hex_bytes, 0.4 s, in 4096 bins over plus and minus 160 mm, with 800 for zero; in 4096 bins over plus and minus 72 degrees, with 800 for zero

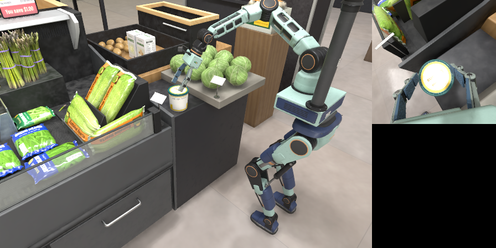R -41 639 1255, -50 84 -20, -36 0 93, 96. Camera 1584, 0 58 81, 100 0 0

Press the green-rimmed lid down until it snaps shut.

7987FD89C8008008004E3
